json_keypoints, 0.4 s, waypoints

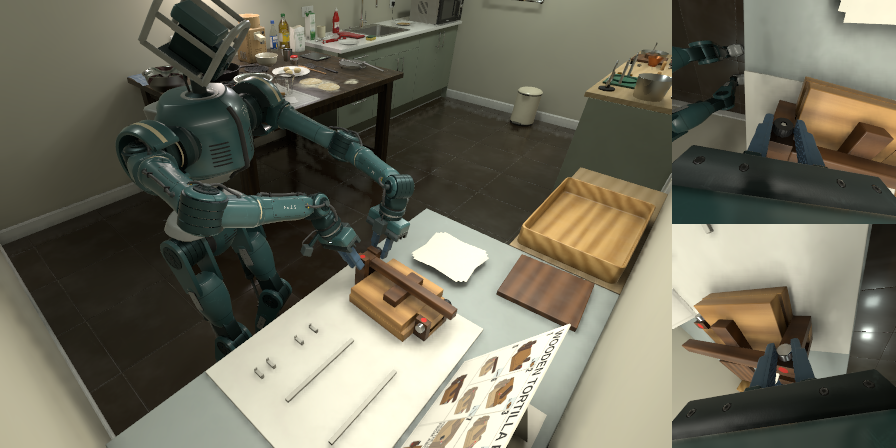R 531 -42 108, 48 19 -85, -86 30 -42, 21. L 564 43 105, -14 -13 -98, 94 -32 -9, 30. Base. Camera 850 -778 824, -37 72 -59, 89 46 1
{"right": {"points": [472.8, -64.6, 210.2, 548.3, -48.2, 116.2, 513.5, -35.9, 99.1]}, "left": {"points": [581.0, 58.9, 222.8, 588.1, 34.9, 102.8, 540.8, 51.0, 107.3]}, "base": [0.0, 0.0, 0.000]}

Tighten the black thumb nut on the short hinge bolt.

{"right": {"points": [474.4, -65.4, 209.8, 546.3, -47.5, 114.1, 519.8, -38.0, 101.0]}, "left": {"points": [584.2, 58.3, 220.7, 588.1, 35.1, 100.4, 541.0, 51.3, 106.2]}, "base": [0.0, 0.1, 0.000]}
